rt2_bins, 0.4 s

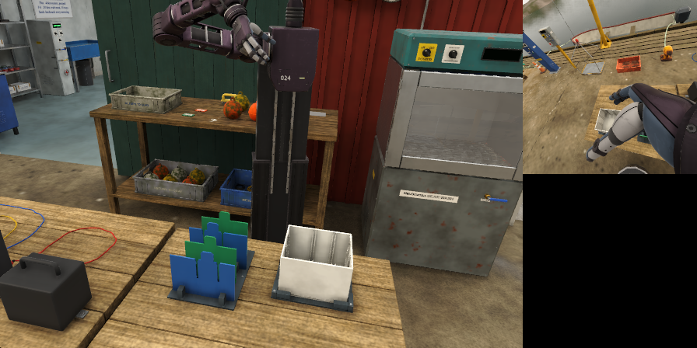R 453 -135 1469, 2 81 -58, 88 -28 -37, 81, tips 13 -11 103, 20 89 104, 5 90 105, -8 33 56, -18 32 50. Base. Camera 1444 -232 1570, -90 8 -43, 7 100 4

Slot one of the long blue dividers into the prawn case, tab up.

0 129 128 128 128 128 128 0 128 128 128 128 128 128 128 128 128 128 128 128 128 128 128 202 184 132
